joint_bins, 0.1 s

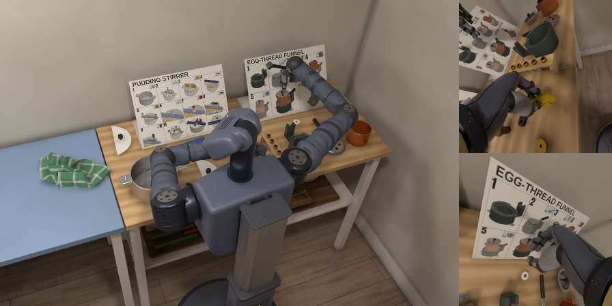R joints 98 71 -91 82 67 -69 44, 601 -531 203, 0 0 -100, 87 -50 0, 17, tips 15 30 124, 24 62 125, 6 63 125, -10 40 66, -22 39 60. L joints 71 -12 -90 94 45 -69 47, 340 -266 62, 0 0 -100, -46 89 0, 3, tips 15 -37 124, 25 -54 126, 6 -55 125, -9 -40 59, -21 -39 53. Torso joints 702. Base. Camera -761 517 1520, 60 -35 -72, -45 -89 6

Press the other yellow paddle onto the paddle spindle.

128 128 128 128 128 128 128 47 128 128 128 128 128 128 128 128 128 128 128 128 128 128 128 134 133 133 134 132 123 132 0 128 128 128 128 128 128 128 128 128 127 127 127 128 127 127 129 128 128 128
